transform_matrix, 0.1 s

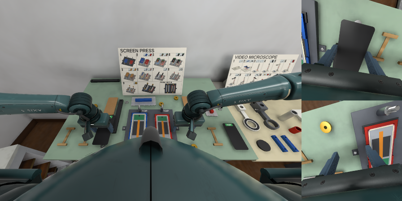R 313 -152 67, 0 1 -100, 0 100 1, 70. L 315 236 54, 0 1 -100, 0 100 1, 72. Base. Head 0 50. Camera 106 0 529, 64 0 -77, 0 -100 0
right matrix: -1.000 -0.003 0.000 0.313 -0.003 1.000 0.009 -0.152 0.000 0.009 -1.000 0.067; gripper: 0.070
left matrix: -1.000 0.003 -0.003 0.315 0.003 1.000 0.005 0.236 0.003 0.005 -1.000 0.054; gripper: 0.072
base: 0.000 0.000 0.000
head: 0.000 0.874

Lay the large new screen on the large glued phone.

right matrix: -1.000 -0.002 -0.001 0.308 -0.002 1.000 0.005 -0.207 0.001 0.005 -1.000 0.064
left matrix: -1.000 0.002 -0.002 0.321 0.002 1.000 0.001 0.185 0.002 0.001 -1.000 0.054; gripper: 0.069
head: -0.002 0.872
